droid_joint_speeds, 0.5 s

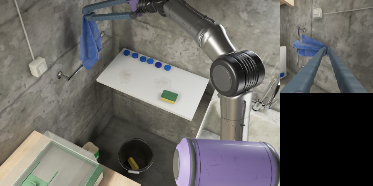R joints -8 19 76 57 41 24, 951 351 1428, 64 64 -42, 31 29 91, 2. Torso joints 57. Camera -162 525 2115, 61 -27 -75, -32 -94 7

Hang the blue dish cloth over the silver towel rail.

[-0.13, 0.25, -0.19, -0.01, -0.14, 0.02, 1.00, 0.000]
